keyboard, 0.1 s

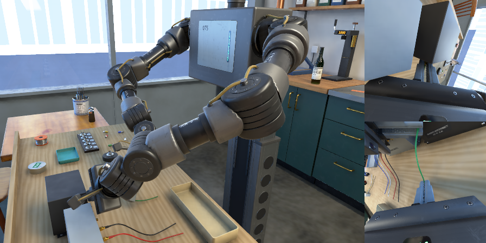R -141 487 674, -15 66 -73, -69 46 56, 1. L -233 439 616, -55 62 56, -30 -77 56, 7. Base. Camera 512, 1 34 94, 100 -2 0

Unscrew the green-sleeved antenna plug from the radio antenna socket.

R> x1 L> x7
